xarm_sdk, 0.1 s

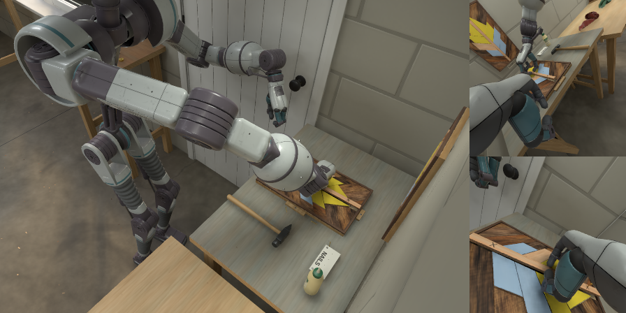R 748 134 891, 1 22 -98, 30 93 21, 1, tips 24 44 134, 27 73 136, 9 56 78. L 489 330 948, 0 0 -100, -72 70 0, 8, tips 24 -38 133, 26 -78 135, 9 -55 93. Base. Camera 787 -750 1897, -27 63 -73, 90 43 3
right.set_servo_cartesian([747.5, 133.9, 891.4, 167.7, -3.1, 162.6])
right.set_gripper_position(4)
right.move_thumb(24.1, 43.6, 133.5)
right.move_index(26.7, 73.1, 135.9)
right.move_middle(8.8, 56.2, 78.4)
left.set_servo_cartesian([488.7, 329.6, 948.1, -180.0, 0.0, -134.2])
left.set_gripper_position(57)
left.move_thumb(23.6, -38.2, 133.4)
left.move_index(26.3, -78.4, 135.0)
left.move_middle(9.0, -54.6, 92.8)
base.move(0.0, 0.0, 0.0)

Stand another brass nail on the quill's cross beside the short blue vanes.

right.set_servo_cartesian([746.7, 130.8, 889.8, 168.7, -3.3, 162.8])
right.set_gripper_position(1)
right.move_thumb(26.1, 57.1, 126.3)
right.move_index(29.3, 59.5, 128.6)
right.move_middle(8.9, 56.3, 78.3)
left.set_servo_cartesian([488.3, 329.4, 948.1, -180.0, 0.0, -134.2])
left.set_gripper_position(54)
left.move_thumb(23.7, -38.3, 133.4)
left.move_index(26.3, -78.5, 134.9)
left.move_middle(9.0, -54.7, 92.9)
base.move(0.1, 0.0, 0.0)
